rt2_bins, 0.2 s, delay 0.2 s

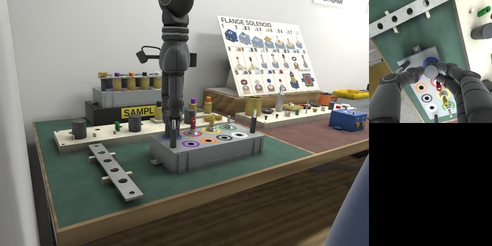R 590 82 99, -1 0 -100, 91 -43 -1, 25, tips 0 -25 176, 15 24 178, -15 22 178. Base. Camera 55 386 268, 81 -51 -28, -52 -85 4

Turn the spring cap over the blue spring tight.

0 128 129 128 128 129 54 237 128 128 128 128 128 128 128 128 128 128 128 128
